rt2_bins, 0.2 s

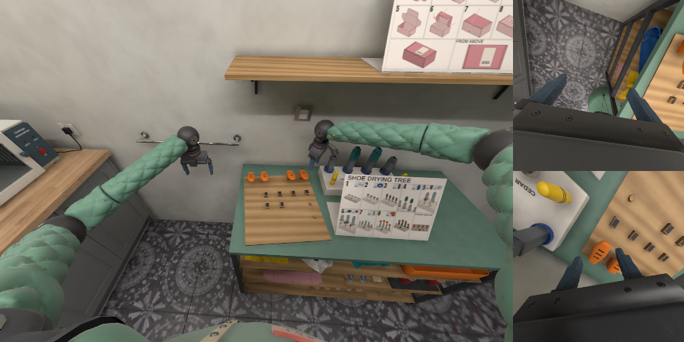R 864 -256 998, 0 0 -100, -80 61 0, 61. L 760 330 1005, 0 0 -100, 6 -100 0, 110. Base. Camera 149 6 1631, 71 4 -70, 6 -100 0

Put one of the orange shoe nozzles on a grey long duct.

0 133 134 120 128 129 99 114 128 128 128 128 128 128 0 128 128 128
